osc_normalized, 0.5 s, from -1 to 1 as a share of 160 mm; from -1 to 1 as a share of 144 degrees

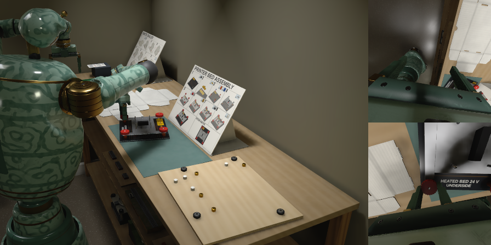R 530 3 43, 0 0 -100, -56 -83 -1, 36. L 463 286 239, 0 0 -100, 78 -62 0, 110. Base. Camera -659 -1074 720, 78 48 -41, 53 -85 1

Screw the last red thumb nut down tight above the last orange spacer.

[0.002, 0.000, 0.006, 0.001, 0.004, -0.428, 0.53, 0.000, 0.000, 0.000, 0.000, 0.000, 0.000, -1.00, 0.001, 0.002, 0.000]
